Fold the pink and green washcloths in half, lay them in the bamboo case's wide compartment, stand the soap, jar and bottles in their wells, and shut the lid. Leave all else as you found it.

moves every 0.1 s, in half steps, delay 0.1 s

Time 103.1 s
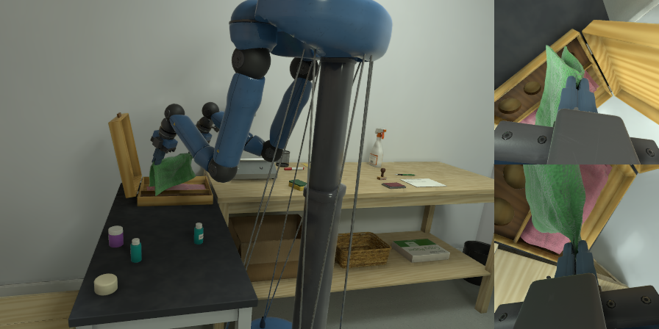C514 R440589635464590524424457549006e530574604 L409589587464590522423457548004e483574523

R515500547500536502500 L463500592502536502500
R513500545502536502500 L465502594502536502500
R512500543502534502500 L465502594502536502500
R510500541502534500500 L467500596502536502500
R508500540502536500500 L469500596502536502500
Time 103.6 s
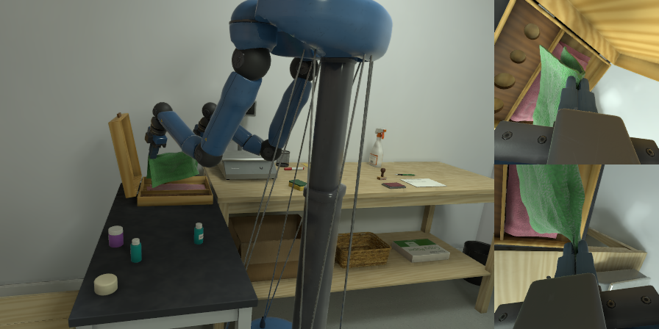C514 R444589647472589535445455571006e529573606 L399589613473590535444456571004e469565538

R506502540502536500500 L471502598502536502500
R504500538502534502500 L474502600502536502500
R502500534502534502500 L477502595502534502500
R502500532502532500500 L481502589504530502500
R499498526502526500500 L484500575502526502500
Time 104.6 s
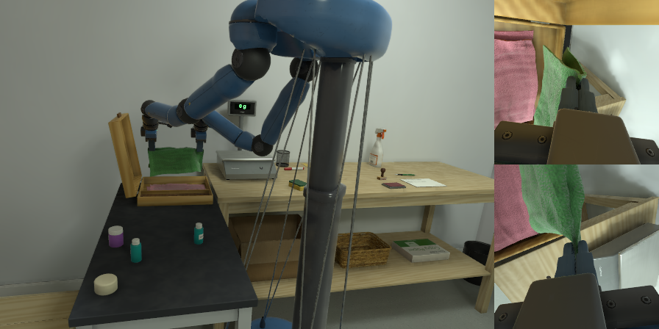C514 R445590662491588546482453586006e520569611 L389589650490588546482453586004e448532564

hold
hold
hold
hold
hold
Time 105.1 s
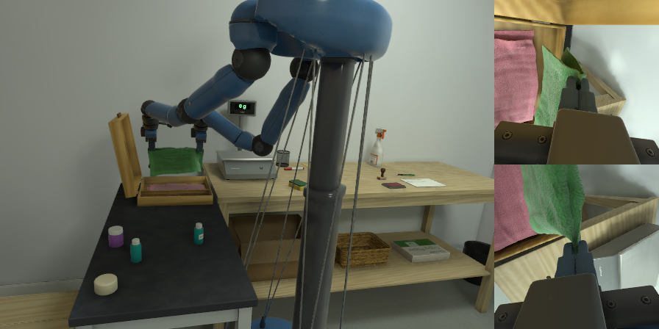C514 R445590662491588546482453586006e520569611 L389590650490588546482453586004e448532564

R502516498504502502500 L502516498504500502500
R502536494508502504500 L504538494508500502500
R503554484 L505556484
R506562470498500500500 L506560472498502500500
R511552453486500497500 L511554453486502497500
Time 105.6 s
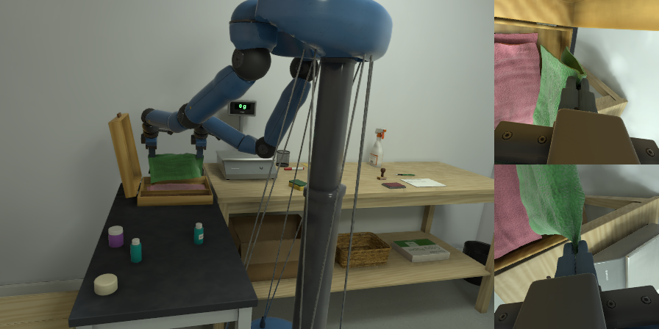C514 R445599659490587549483450585006e523571609 L390599648490587548482451585004e449536562

R513540441476500495500 L513542439476502495500
R514540435476500495500 L512540435478500495500
R514548437484500497500 L514548437484500497500
R513554445 L513556443494500500500
R511558453502500502500 L509558451502500502500
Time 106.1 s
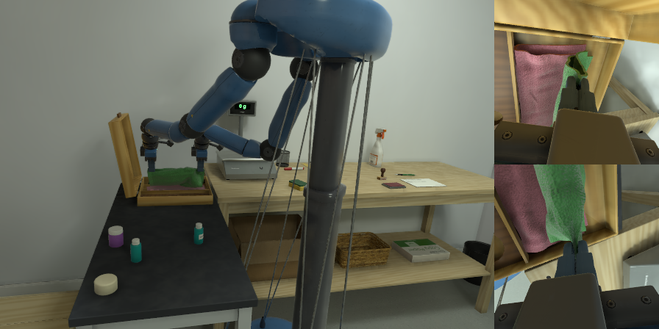C514 R449612643493594534481465592006e528573605 L393612632493594534481465592004e452544556

R508560461504500502500 L508560461504500500500
R506558470504500500500 L506558470504500500500
R505548480 L505548480
R503534488 L503534488
R502516494 L502516496
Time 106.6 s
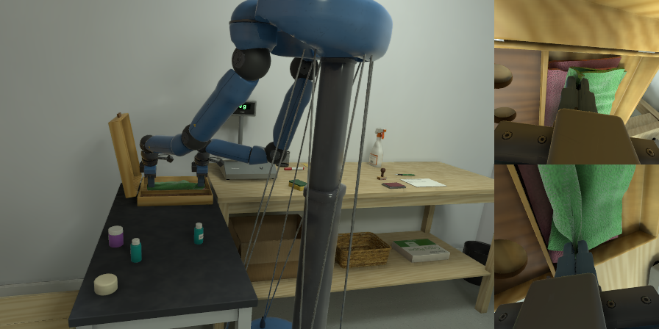C514 R450627634493593537482462591006e534575602 L395627623492593537480462590004e456553548

hold
L500498500
hold
R500500500500498500509 L500500500500500500511
L500500500
hold
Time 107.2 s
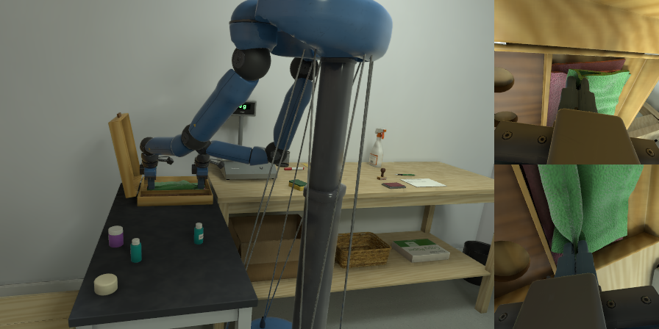C514 R450629634492593537481462591006e534575601 L395629622492593537480462590004e456553548

hold
hold
hold
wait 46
R500480500496502502540 L502478498500500500540
R500456500490504507540 L502456492500500500540
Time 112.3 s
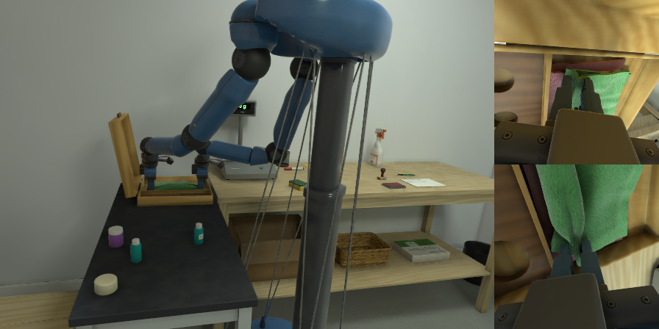C514 R450629634492593537481463591015e534575601 L395629622492593537480462591015e456552548

R502434508484504509540 L504444468498500500540
R505424524480506509540 L507442440494500498540
R511432547479506511540 L509460417494500498540
R514448569479506511540 L511482403494500498536
R517464583478506509539 L512496397494502498500
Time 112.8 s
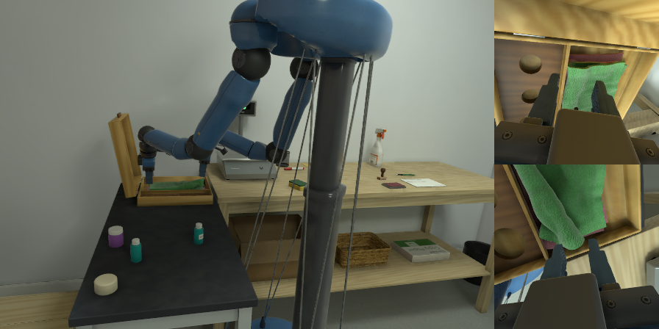C514 R452612640486596523488476596039e535575605 L396616610493594534480465592052e462561539

R517472587478506509500 L512502395494502498500
R517476587479508511500 L512504395492500498500
R519478583481508511500 L512502395492500498500
R516482567486504509500 L512500395494500498500
R511486545490504505500 L512502395494500498500
